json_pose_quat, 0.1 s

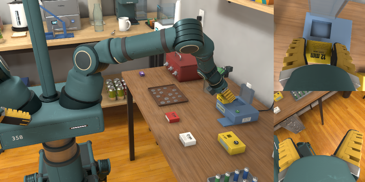R 416 -58 322, 34 68 -65, 89 -45 0, 87. L 62 796 101, 0 63 -77, 100 1 0, 55. Camera 1001 104 737, -85 22 -49, 27 96 -2
{"right": {"position": [0.416, -0.058, 0.322], "rotation": [0.220, -0.771, -0.477, -0.359], "gripper": 0.087}, "left": {"position": [0.062, 0.796, 0.101], "rotation": [0.238, -0.665, -0.668, -0.236], "gripper": 0.055}}

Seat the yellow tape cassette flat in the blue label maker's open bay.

{"right": {"position": [0.417, -0.058, 0.322]}, "left": {"position": [0.063, 0.803, 0.100], "gripper": 0.037}}
